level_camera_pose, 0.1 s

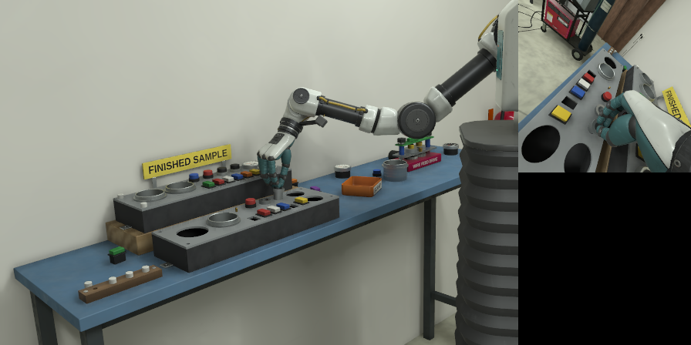R 24 429 1573, -2 100 0, -76 -2 -65, 1, tips 15 37 124, 23 52 123, 6 54 123, -10 40 66, -22 39 60. Base. Camera 535, -1 24 97, 100 6 0
R506607643498600500424498435001t500500500i500500500m500500500r500500500l500500500 B500500500

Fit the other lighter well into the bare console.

R507613644499600500424500435012t499497501i501510504m501506502r500500499l501500499
